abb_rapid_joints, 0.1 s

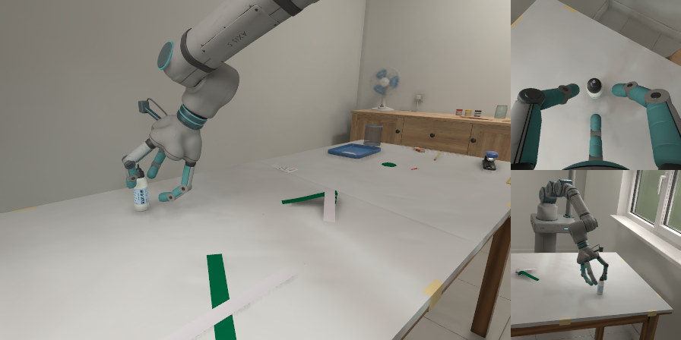R joints -8 66 0 46 25 37 79, 903 127 70, 49 32 -81, 13 -95 -30, 66, tips 0 -43 179, 37 21 179, -37 21 179. Camera 234 389 293, 73 -63 -27, -66 -75 1
MoveAbsJ [-7.5,66.1,-0.2,46.1,25.0,37.3,78.6], vmax, fine, tool0;
g_MoveTo 65.8;
Set_thumb [0.0,-42.9,178.6];
Set_index [36.8,21.4,178.7];
Set_middle [-37.0,21.3,178.9];

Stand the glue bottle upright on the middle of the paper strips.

MoveAbsJ [-7.8,69.0,-0.7,43.2,24.8,37.1,79.2], vmax, fine, tool0;
g_MoveTo 66.2;
Set_thumb [0.0,-42.9,179.4];
Set_index [37.2,21.7,179.4];
Set_middle [-36.9,21.7,179.1];
